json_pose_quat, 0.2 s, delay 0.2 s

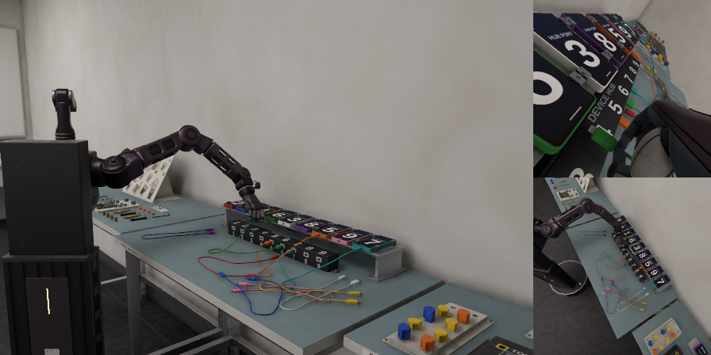R 214 -666 91, 1 -1 -100, -84 -54 0, 0, tips 15 31 90, 16 43 91, 6 38 53, -8 35 47, -18 35 42. Base. Camera -1510 -633 569, 99 -4 -17, -4 -100 1
{"arm": {"position": [0.214, -0.666, 0.091], "rotation": [0.003, 0.877, -0.481, 0.009], "gripper": 0.000, "thumb": [0.015, 0.031, 0.090], "index": [0.016, 0.043, 0.091], "middle": [0.006, 0.038, 0.053], "ring": [-0.008, 0.035, 0.047], "little": [-0.018, 0.035, 0.042]}, "base": [0.000, 0.000, 0.000]}

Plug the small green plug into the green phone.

{"arm": {"position": [0.217, -0.670, 0.093], "rotation": [0.005, 0.879, -0.477, 0.004], "thumb": [0.017, 0.046, 0.082], "index": [0.019, 0.030, 0.082], "little": [-0.018, 0.035, 0.043]}}
